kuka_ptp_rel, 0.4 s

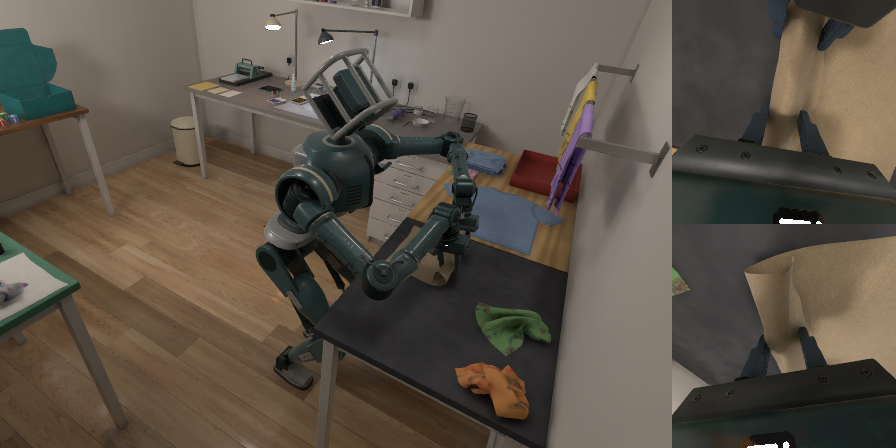R joints 68 15 -69 101 -118 94 167, 449 31 798, 20 20 -96, -98 1 -20, 40. L joints 91 47 -96 115 82 -69 -22, 448 129 799, 20 -21 -96, -98 1 -21, 40. Torso joints 247. Base. Camera 576 -1011 1592, -39 73 -57, 86 50 6

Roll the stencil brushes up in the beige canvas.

R: PTP_REL {A1 -0.28, A2 1.86, A3 -3.72, A4 7.21, A5 -11.45, A6 -2.58, A7 3.81}
R: GRIP(30.9)
L: PTP_REL {A1 -0.40, A2 2.47, A3 -1.82, A4 7.37, A5 -15.08, A6 3.50, A7 7.80}
L: GRIP(31.1)
SET_torso({t1 4.1})
